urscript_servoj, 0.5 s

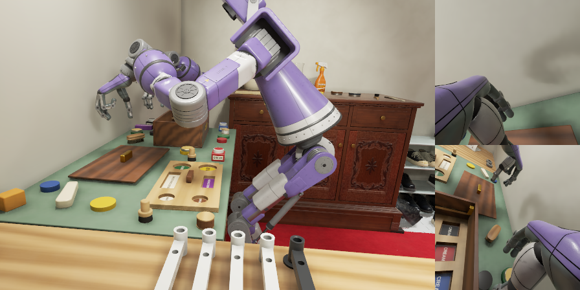R joints 79 41 -40 112 71 -81 -8, 499 -97 893, -1 0 -100, 50 87 -1, 56, tips 15 11 124, 24 81 126, 6 83 125, -10 40 66. L joints 76 44 -36 116 33 -102 61, 544 231 899, -1 -3 -100, -93 -36 2, 53, tips 15 5 124, 21 -62 126, 4 -63 125, -10 -41 66. Torso joints 358. Base. Camera 123 1139 1072, 8 -96 -27, -100 -9 4
servoj([1.3742, 0.7125, -0.6968, 1.9566, 1.2381, -1.4074, -0.1334]) # right
rq_move(107) # right
set_thumb([0.015, 0.011, 0.124]) # right
set_index([0.024, 0.081, 0.126]) # right
set_middle([0.006, 0.083, 0.125]) # right
set_ring([-0.010, 0.040, 0.066]) # right
servoj([1.3268, 0.7733, -0.6312, 2.0323, 0.5805, -1.7855, 1.0566]) # left
rq_move(115) # left
set_thumb([0.015, 0.005, 0.124]) # left
set_index([0.021, -0.062, 0.126]) # left
set_middle([0.004, -0.063, 0.125]) # left
set_ring([-0.010, -0.041, 0.066]) # left
set_torso([0.358])
set_base([0.000, 0.000, 0.0000])

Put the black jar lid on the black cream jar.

servoj([1.3092, 0.6830, -0.7356, 1.9011, 1.1712, -1.3240, -0.1957]) # right
rq_move(113) # right
set_thumb([0.015, 0.013, 0.124]) # right
set_index([0.023, 0.081, 0.125]) # right
set_middle([0.006, 0.081, 0.125]) # right
set_ring([-0.010, 0.040, 0.067]) # right
servoj([1.3260, 0.7738, -0.6303, 2.0321, 0.5815, -1.7842, 1.0565]) # left
set_thumb([0.015, 0.006, 0.124]) # left
set_base([0.000, 0.000, -0.0001])
